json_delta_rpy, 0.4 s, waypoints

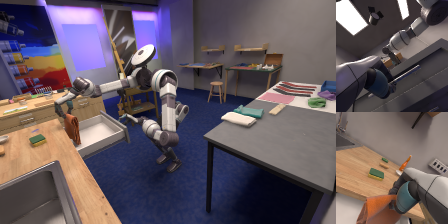R 870 -12 1003, 23 -2 -97, 96 -14 23, 3, tips 14 39 153, 31 60 154, 6 65 155. L 519 -1 794, 98 1 -21, -21 -1 -98, 0, tips 22 -51 152, 30 -66 155, 6 -64 153. Base. Camera 935 1226 1407, -57 -71 -41, -75 65 -8

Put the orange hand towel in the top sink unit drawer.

{"right": {"position": {"x": 3.3, "y": 2.2, "z": 1.0}, "rotation": {"roll": -0.3, "pitch": -0.4, "yaw": -2.5}, "grip": 0.00, "thumb": {"thumb_x": 11.3, "thumb_y": 33.8, "thumb_z": -11.5}, "index": {"index_x": -2.3, "index_y": -18.2, "index_z": -8.7}, "middle": {"middle_x": 0.5, "middle_y": -13.3, "middle_z": -6.4}}, "left": {"position": {"x": -7.4, "y": 1.8, "z": 1.0}, "rotation": {"roll": 0.2, "pitch": 0.0, "yaw": 0.0}, "thumb": {"thumb_x": 2.8, "thumb_y": -32.0, "thumb_z": -15.0}, "index": {"index_x": -1.2, "index_y": 26.2, "index_z": -12.2}, "middle": {"middle_x": 0.3, "middle_y": 5.0, "middle_z": -2.6}}}
